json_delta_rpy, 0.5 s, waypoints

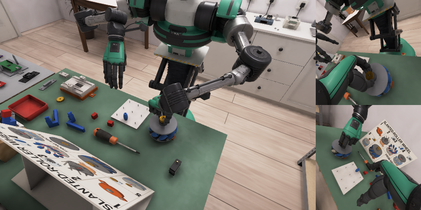R 453 -103 987, 0 0 -100, 91 42 0, 96, tips 15 -12 123, 21 106 124, 4 106 125, -13 107 122, -28 104 102. L 513 118 910, 0 1 -100, 74 68 1, 23, tips 15 -27 124, 24 -64 125, 6 -66 125, -10 -40 62, -21 -40 56. Base. Camera 935 265 1408, -66 -28 -69, -42 91 4

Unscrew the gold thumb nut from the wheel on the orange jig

{"right": {"position": {"x": -0.2, "y": 0.6, "z": 0.2}}, "left": {"position": {"x": 0.0, "y": 0.3, "z": 0.5}, "rotation": {"roll": -0.4, "pitch": -0.4, "yaw": 57.3}, "grip": 0.08, "thumb": {"thumb_x": 2.6, "thumb_y": -18.6, "thumb_z": -5.1}, "index": {"index_x": -1.0, "index_y": 6.8, "index_z": -2.1}, "middle": {"middle_x": 0.0, "middle_y": 9.6, "middle_z": -3.0}, "ring": {"ring_x": 0.1, "ring_y": -0.9, "ring_z": -4.7}, "little": {"little_x": -0.3, "little_y": -0.8, "little_z": -3.3}}}
